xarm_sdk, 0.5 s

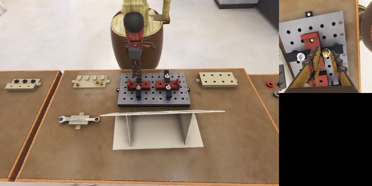R 386 16 124, 0 0 -100, -99 13 0, 25. Base. Camera 958 61 709, -59 -4 -81, -2 100 -4
arm.set_servo_cartesian([385.9, 15.8, 123.9, 180.0, 0.1, -97.4])
arm.set_gripper_position(164)
base.move(0.0, 0.0, 0.0)

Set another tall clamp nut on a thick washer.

arm.set_servo_cartesian([386.4, -111.1, 140.9, 179.8, -0.4, -54.2])
base.move(0.0, 0.1, 0.0)
